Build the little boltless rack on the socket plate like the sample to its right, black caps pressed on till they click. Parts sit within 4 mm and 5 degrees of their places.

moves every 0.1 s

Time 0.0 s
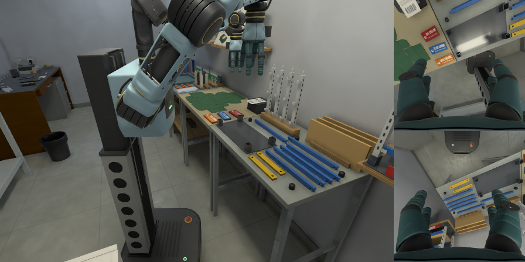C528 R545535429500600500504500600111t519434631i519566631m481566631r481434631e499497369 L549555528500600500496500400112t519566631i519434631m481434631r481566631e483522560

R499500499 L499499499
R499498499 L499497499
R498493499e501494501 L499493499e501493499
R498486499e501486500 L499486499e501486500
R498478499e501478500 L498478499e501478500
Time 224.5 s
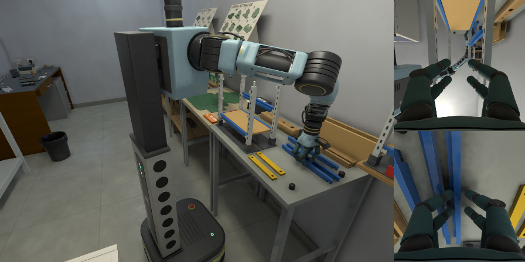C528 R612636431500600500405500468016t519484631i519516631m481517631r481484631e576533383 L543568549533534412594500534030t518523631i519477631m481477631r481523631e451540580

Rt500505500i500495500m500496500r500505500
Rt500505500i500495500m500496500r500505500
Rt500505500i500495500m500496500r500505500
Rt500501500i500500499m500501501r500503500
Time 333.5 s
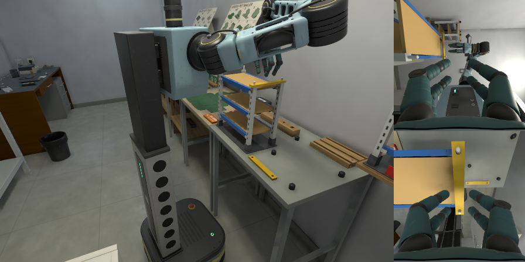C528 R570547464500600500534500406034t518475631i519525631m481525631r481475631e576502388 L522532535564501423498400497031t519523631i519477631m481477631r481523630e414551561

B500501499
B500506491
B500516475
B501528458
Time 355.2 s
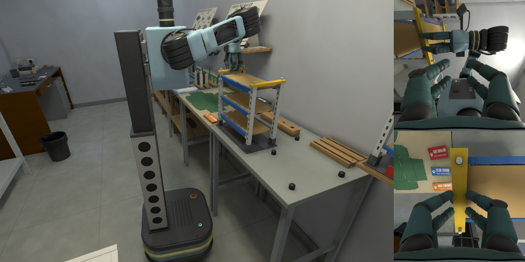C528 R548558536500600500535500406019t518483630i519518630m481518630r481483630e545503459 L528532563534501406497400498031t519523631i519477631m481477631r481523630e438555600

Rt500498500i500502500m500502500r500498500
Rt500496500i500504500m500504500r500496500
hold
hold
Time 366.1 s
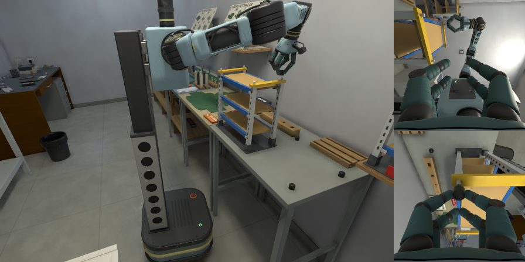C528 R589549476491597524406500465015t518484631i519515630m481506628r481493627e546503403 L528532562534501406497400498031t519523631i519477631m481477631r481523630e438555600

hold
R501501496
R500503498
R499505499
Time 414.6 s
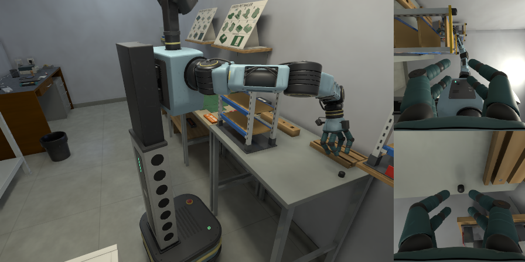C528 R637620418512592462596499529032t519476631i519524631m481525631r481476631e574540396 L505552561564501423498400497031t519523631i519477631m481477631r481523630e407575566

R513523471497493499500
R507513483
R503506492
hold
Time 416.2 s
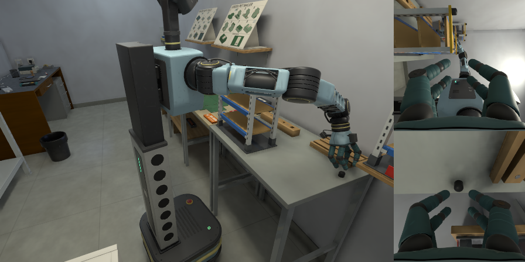C528 R641628410515591461594499535032t519476631i519524631m481525631r481476631e574544396 L504552561564501423498400497031t519523631i519477631m481477631r481523630e407575566

R502521490
R502519492
R502516493
R500510495
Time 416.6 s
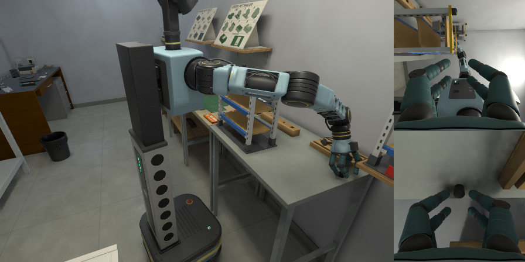C528 R642635407515591461594500534032t519476631i519524631m481525631r481476631e574547398 L505552561564501423498400497031t519523631i519477631m481477631r481523630e407575566

hold
hold
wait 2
Rt500499501
Rt500505501i500494500m500494500r500505500
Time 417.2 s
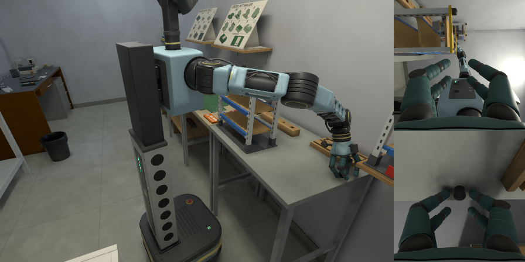C528 R642636407515591461594499535032t519476631i519524631m481525631r481476631e574548398 L504552561564501423498400497031t519523631i519477631m481477631r481523630e407575566

Rt500502500i500497500m500498500r500502500
R500500499t500505499i500491498m500492498r500508498
Rt500509497i500486496m500486496r500514496
Rt500510497i500485495m500485495r500515495
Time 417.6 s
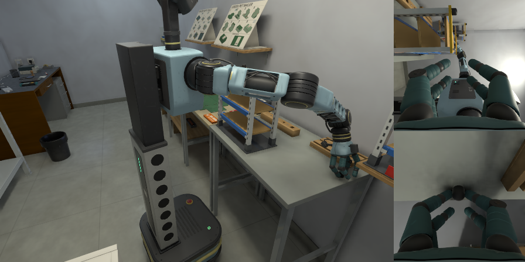C528 R642636406515591461594500535017t519482630i519515630m481514629r481485629e574548398 L505552561564501423498400497031t519523631i519477631m481477631r481523630e407575566

Rt500508497i500488496m500488496r500512496
R499498500t500505499i500493498m500497500r500503500
R498490504t500503500i500497499m500504502r500496502
R495481508t500502500r500495503
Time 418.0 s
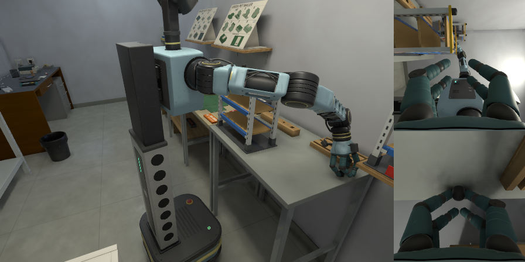C528 R642635407515591461594499535017t519482630i519515630m481510628r481490628e574548398 L505552561564501423498400497031t519523631i519477631m481477631r481523630e407575566

R490469513500503500500
R484461517500506500500t500504499i500495499m500501501r500499501
R476454522500512500500t500505499i500493499m500498500r500502500
R468450524500518501500t500506499i500492498m500497500r500504499e496477493
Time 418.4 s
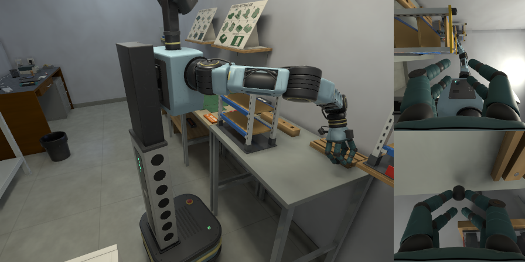C528 R636622413512591460596499527016t519483630i519516631m481511629r481489629e573542394 L505552561564501423498400497031t519523631i519477631m481477631r481523630e407575566

R463448526500523501500t500506498i500490496m500495498r500505498
R461447526500525501500t500507498i500488496m500495498r500505498
R460447526500526501500t500508497i500487495m500495498r500505498
R460447526500526501500i500487495m500496498r500504498
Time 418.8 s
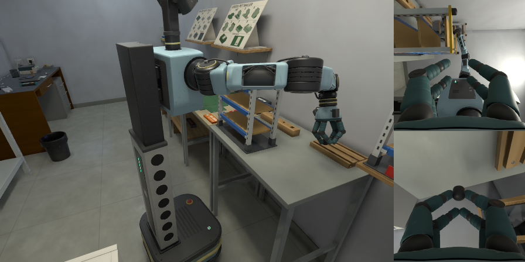C528 R624605422501591459600499499015t519483630i519515630m481507627r481493628e572535392 L504552561564501423498400497031t519523631i519477631m481477631r481523630e407575566

R460447526500526501500
R460448526499527501500t500508497
R459448526499527501500
R460447527500527502500
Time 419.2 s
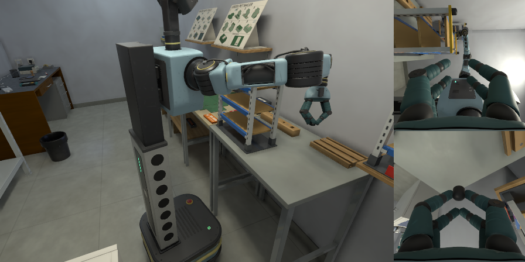C528 R610587431489591460595499470015t519484630i519515630m481507627r481493627e571531392 L505552561564501423498400497031t519523631i519477631m481477631r481523630e407575566

R460447527500527502500e499479508
R460447526500527501500e497475507
R459447526500527501500e495470508
R459447526500527501500e493468508
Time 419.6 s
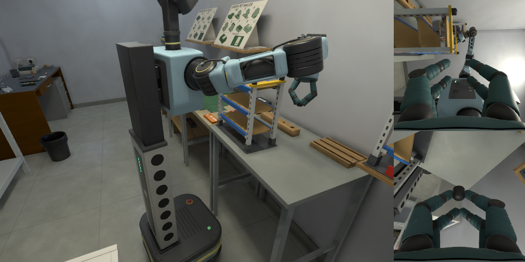C528 R597570440477591466582499443015t519484630i519515630m481507627r481493627e570523394 L505552561564501423498400497031t519523631i519477631m481477631r481523630e407575566

R459447526500527502500e491466509
R460447526500527502500e489466509
R460448526500526501500e488467509
R459449527500525501500e488470509
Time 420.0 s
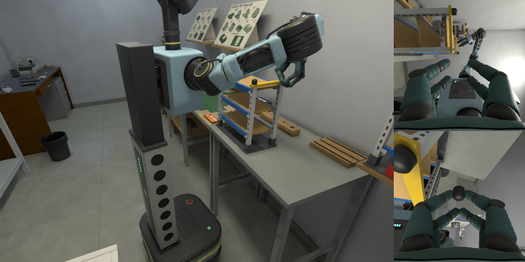C528 R586555448469591473564499423015t519484630i519515630m481507627r481493627e566512396 L504552561564501423498400497031t519523631i519477631m481477631r481523630e407575566

R458453530500523501500e489473511
R458459534500521501500e490476514
R458468538500518501500e492478519
R458476542501514502500e493479523
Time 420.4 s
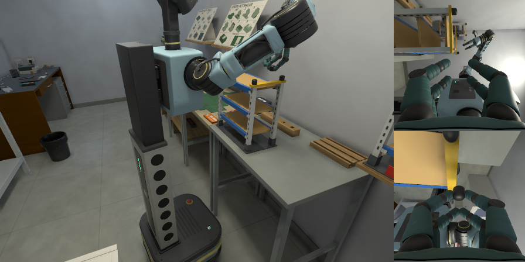C528 R570540461463591482542499409015t519484630i519515630m481507627r481493627e563504400 L504552561564501423498400497031t519523631i519477631m481477631r481523630e407575566

R460486545501510502500
R461493547501507501500
R463500548
R465505548501503501500e497488537
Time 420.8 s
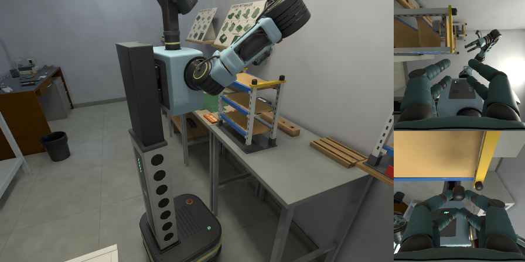C528 R558538477462591485536499407015t519484630i519515630m481507627r481493627e562498410 L504552561564501423498400497031t519523631i519477631m481477631r481523630e407575566

R467508547e496489539
R467510547
R467510547
R467510547
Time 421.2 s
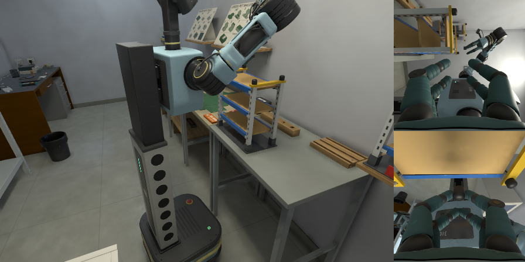C528 R547541493461591485535499406015t519484630i519515630m481507627r481493627e560495423 L504552561564501423498400497031t519523631i519477631m481477631r481523630e407575566

R468510547
R467510547
R467510547
R467510548
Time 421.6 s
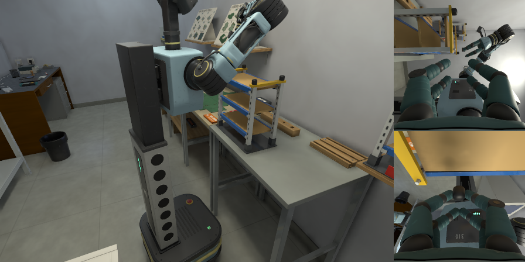C528 R537544509461591485535499406015t519484630i519515630m481507627r481493627e558495438 L504552561564501423498400497031t519523631i519477631m481477631r481523630e407575566

R468510547
R468510545
R473509538
R478507530e484507531
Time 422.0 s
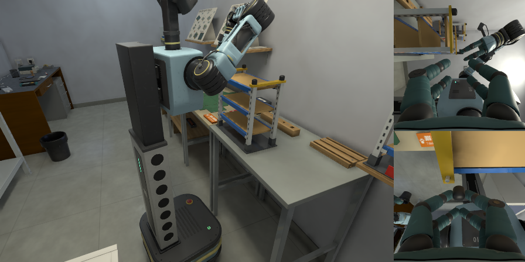C528 R528547523461591485535499406015t519484630i519515630m481507627r481493627e553498453 L504552561564501423498400497031t519523631i519477631m481477631r481523630e407575566

R486504518
hold
R497500502t500505499i500490497m500501501r500498501
Rt500502500i500494498m500505502r500495502
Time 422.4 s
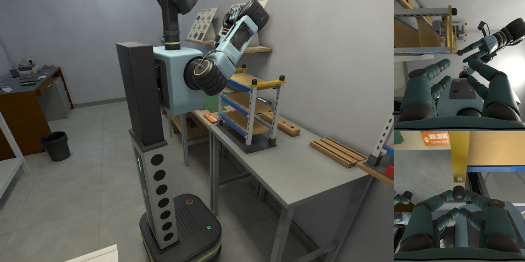C528 R525548527461591486535500406016t519483631i519515631m481507628r481492628e550499458 L504552561564501423498400497031t519523631i519477631m481477631r481523630e407575566

hold
hold
hold
hold
R500500497
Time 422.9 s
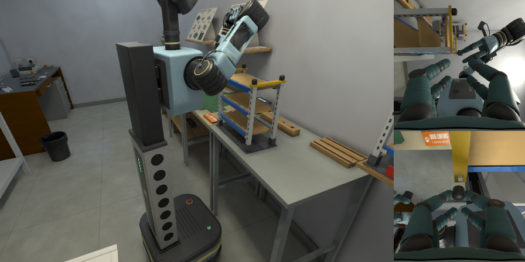C528 R525548527461591486534500406017t519482631i519515630m481511629r481489629e550499458 L504552561564501423498400497031t519523631i519477631m481477631r481523630e407575566

hold
hold
hold
hold
R503500499
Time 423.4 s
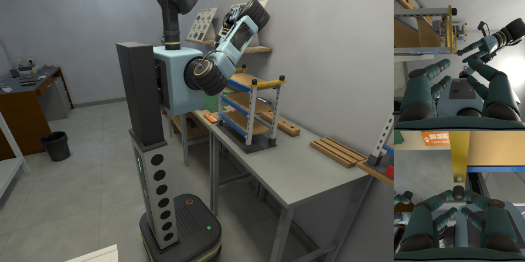C528 R525548527461591486534500406017t519482631i519515630m481511629r481489629e550499458 L504552561564501423498400497031t519523631i519477631m481477631r481523630e407575566

R507500500
R509500500
R510501500
hold
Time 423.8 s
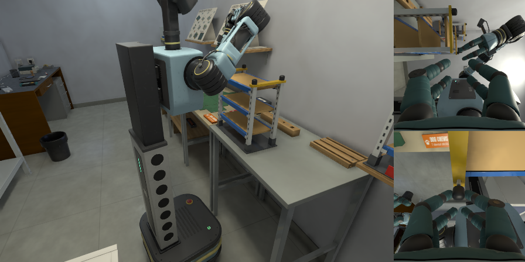C528 R528548527460591486534500406017t519482631i519515630m481511629r481489629e551500458 L504552561564501423498400497031t519523631i519477631m481477631r481523630e407575566

hold
R501502499
R500505499
R500508499
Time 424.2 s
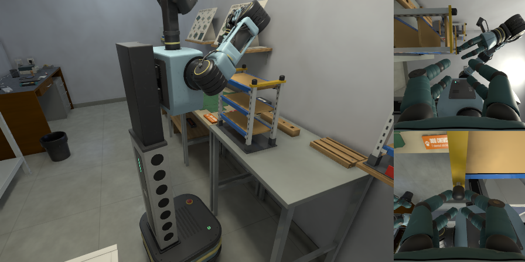C528 R529550528461591486534500406017t519482631i519515630m481511629r481489629e551500458 L504552561564501423498400497031t519523631i519477631m481477631r481523630e407575566

R500509498
R500509498
R499508498
hold
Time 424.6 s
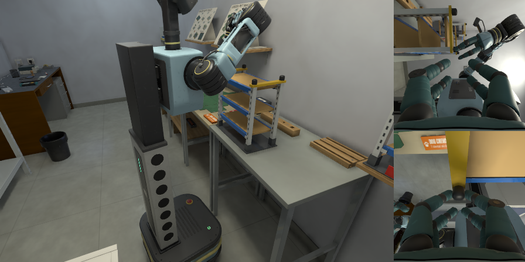C528 R529553528461591486534500406017t519482631i519515630m481511629r481489629e552501458 L504552561564501423498400497031t519523631i519477631m481477631r481523630e407575566

hold
hold
hold
Rt500502499i500497499
Rt500501500i500501500
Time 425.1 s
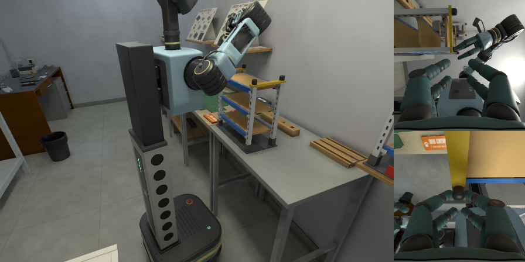C528 R529553528461591486534500406017t519482631i519515631m481511629r481489629e552501458 L504552561564501423498400497031t519523631i519477631m481477631r481523630e407575566

Rt500498500i500502500m500502500r500498500
Rt500496500i500504500m500505500r500495500
Rt500496500m500504500r500496500
Rt500498500i500503500m500505501r500495501
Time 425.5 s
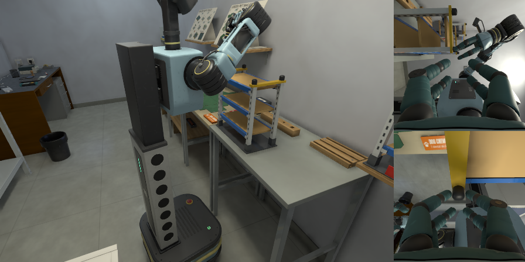C528 R529553528461591486534500406024t519478631i519519631m481515629r481485629e552501458 L504552561564501423498400497031t519523631i519477631m481477631r481523630e407575566

Ri500502500m500505501r500495501
Ri500502500m500505501r500495501
R500499498501500498500m500504501r500496501
R499497498502500494500m500503501r500497501
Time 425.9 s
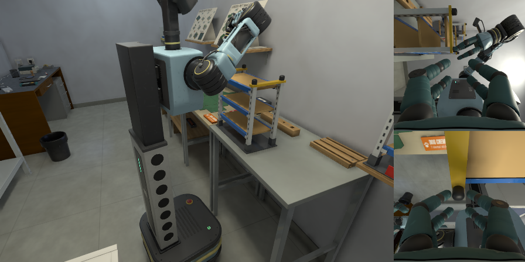C528 R529553528461591486534500406026t519478631i519521631m481519630r481481630e552501458 L504552561564501423498400497031t519523631i519477631m481477631r481523630e407575566

R498495498504500490500
R496493498505500486500
R496492498506500485500
R496492498506500484500
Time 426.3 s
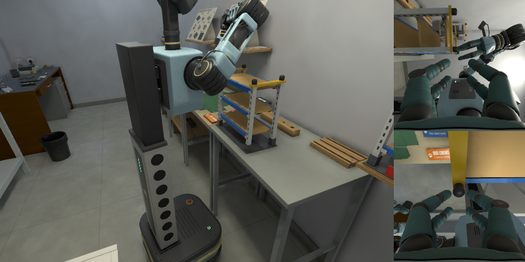C528 R528551528476597491535500406026t519478631i519521631m481521631r481479631e549496456 L504552561564501423498400497031t519523631i519477631m481477631r481523630e407575566

R497492498506500485500
R497493498505500486500e481483493
R498495499504500489500
hold
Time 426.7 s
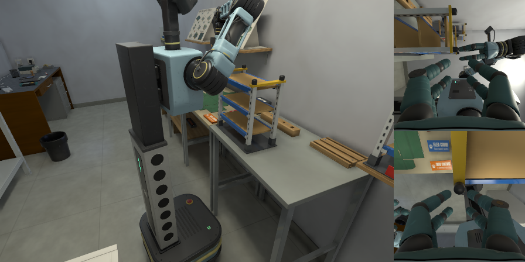C528 R528549528491600497535500406026t519478631i519521631m481521631r481479631e543490454 L504552561564501423498400497031t519523631i519477631m481477631r481523630e407575566

hold
R500499498
hold
hold
hold
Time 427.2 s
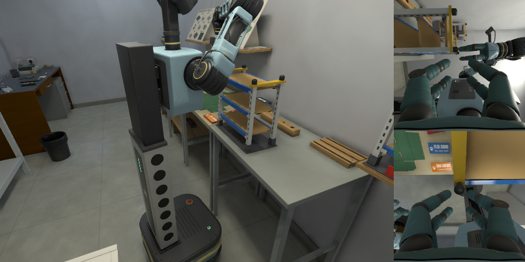C528 R528549528492600497535500406026t519478631i519521631m481521631r481479631e542490453 L504552561564501423498400497031t519523631i519477631m481477631r481523630e407575566

hold
Rt500505500i500496500m500496500r500504500
hold
Rt500505500m500496500r500504500
Rt500505500i500496500m500496500r500504500
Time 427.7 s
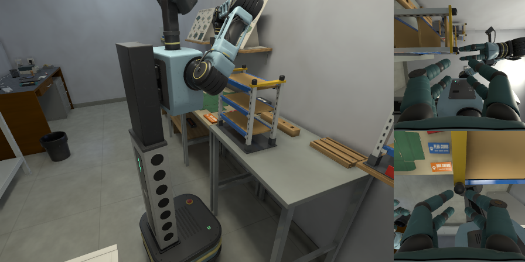C528 R528549528492600497535500406019t519483631i519518631m481518631r481482631e542490453 L504552561564501423498400497031t519523631i519477631m481477631r481523630e407575566

Rt500505500i500496500m500496500r500504500
Rt500505500i500496500m500496500r500504500
Rt500505500i500496500m500496500r500504500
Rt500505500i500496500m500496500r500504500
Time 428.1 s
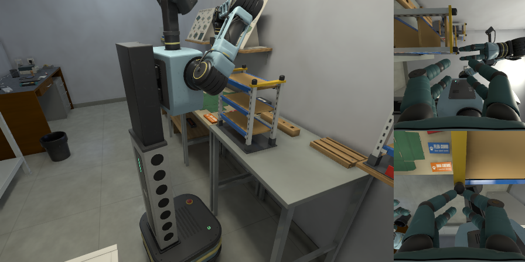C528 R528549528492600497535500406009t519489631i519514631m481513631r481487631e542490453 L504552561564501423498400497031t519523631i519477631m481477631r481523630e407575566

Rt500505500i500496500m500496500r500504500
Rt500505500i500496500m500496500r500504500
Rt500504500i500496500m500496500r500504500
Ri500496500m500496500r500504500
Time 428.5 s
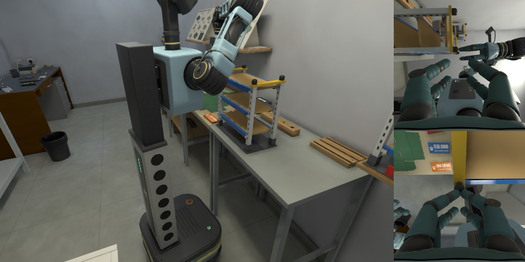C528 R528549528492600497535500406000t519494631i519510631m481509631r481491631e542490453 L504552561564501423498400497031t519523631i519477631m481477631r481523630e407575566

R499503499i500496500m500501500r500499500
R499507499i500495500
R499511499t500505497i500494497m500494497r500506497
R499514498t500506497i500492496m500491497r500509497
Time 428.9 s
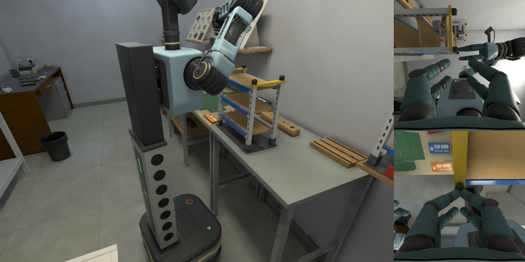C528 R527550528492600498535500406000t519495631i519509632m481508630r481492631e542490453 L504552561564501423498400497031t519523631i519477631m481477631r481523630e407575566

R500516498r500509497
hold
hold
hold
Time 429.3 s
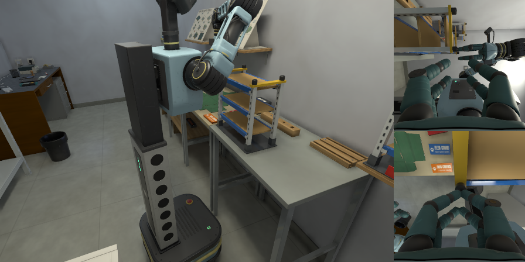C528 R527550528494600499534501406000t519496630i519510631m481506630r481494630e542490453 L504552561564501423498400497031t519523631i519477631m481477631r481523630e407575566

R501506499r500506497
R500497498t500497501i500498499m500502499r500499499
R498484494t500482502i500512501m500516501r500484501
R495471487t500472502i500522501m500525501r500475501
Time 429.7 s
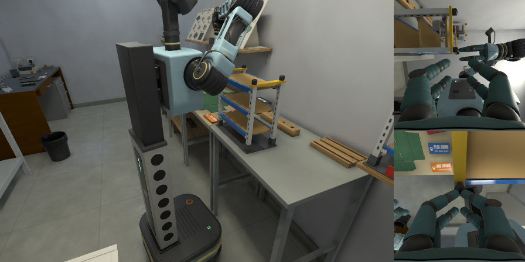C528 R527548527493600497535500406010t519487631i519514631m481513631r481487631e542490453 L505552562564501423498400497031t519523631i519477631m481477631r481523630e407575566

R489464474t500475500i500522501m500524501r500476501
R483465464e495482470
R481470459e495482466
R482474460
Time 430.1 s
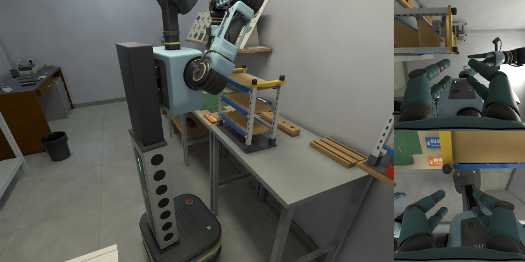C528 R522537516492600498534501406048t519467631i519532632m481532631r481468631e541484444 L504551561564501423498400497031t519523631i519477631m481477631r481523630e407575566

R485479466
R488484474
R493491484
hold
